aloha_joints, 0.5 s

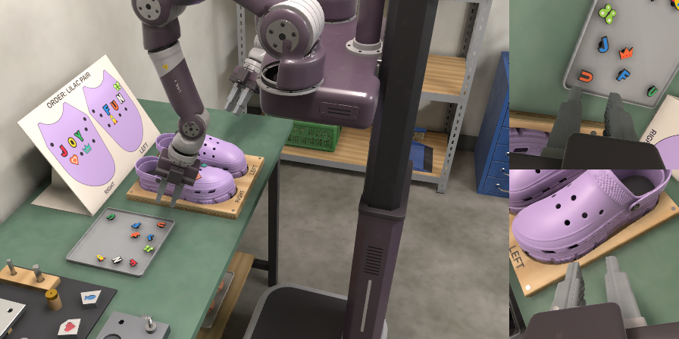R joints 34 44 71 71 -95 -45 -13, 329 -182 141, 28 65 -70, 94 -33 7, 24. L joints -1 51 54 92 16 -39 94, 355 219 103, 33 16 -93, 90 25 37, 25. Torso joints 932. Base. Camera -174 1099 903, 26 -77 -58, -95 -31 -1
[-0.026, 0.897, 0.941, 1.613, 0.278, -0.672, 1.632, 0.27, 0.594, 0.764, 1.241, 1.233, -1.664, -0.777, -0.230, 0.26, 0.932, 0.000, 0.000, 0.000]

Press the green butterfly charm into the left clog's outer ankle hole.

[0.243, 0.980, 0.850, 1.439, 0.008, -0.300, 2.478, 0.27, 0.592, 0.764, 1.240, 1.232, -1.663, -0.775, -0.228, 0.26, 0.932, 0.000, 0.000, 0.000]
